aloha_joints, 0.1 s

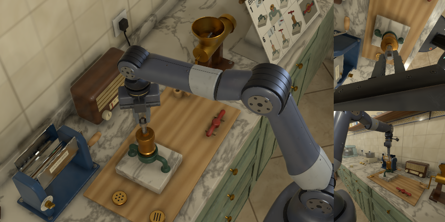R joints -10 37 54 0 89 62, 582 94 270, 0 0 -100, -78 -62 0, 20. Torso joints 541. Base. Camera 15 715 1296, 39 -51 -77, -83 -56 -5
[-0.177, 0.638, 0.940, 0.000, 1.561, 1.075, 0.18, 0.541, 0.000, 0.000, 0.000]

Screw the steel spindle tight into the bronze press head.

[-0.176, 0.640, 0.940, 0.004, 1.561, 0.631, 0.18, 0.541, 0.000, 0.000, 0.000]
